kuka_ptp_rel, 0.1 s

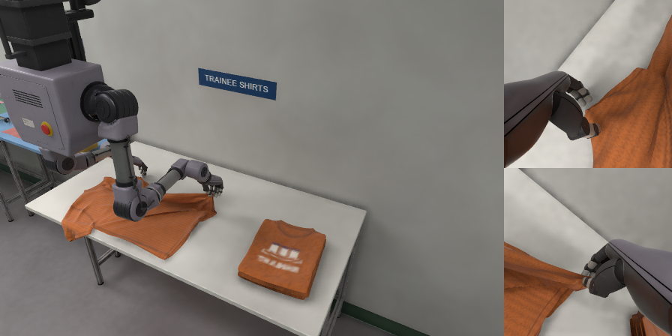R joints -13 5 106 3 -56 2, 411 -295 918, 0 0 -100, 100 0 0, 0, tips 14 45 121, 21 58 125, 5 59 125, -11 53 122, -30 54 109. L joints 2 -3 79 18 -48 -35, 465 202 827, 0 0 -100, -90 44 -1, 46, tips 15 -16 125, 23 -77 125, 5 -77 125, -13 -77 122, -35 -78 109. Torso joints 643. Base. Camera -691 -1053 1900, 76 38 -53, 46 -89 2

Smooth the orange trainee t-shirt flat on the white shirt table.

L: PTP_REL {A1 0.15, A2 0.02, A3 -0.73, A4 0.19, A5 0.55, A6 -0.24}
L: GRIP(45.6)
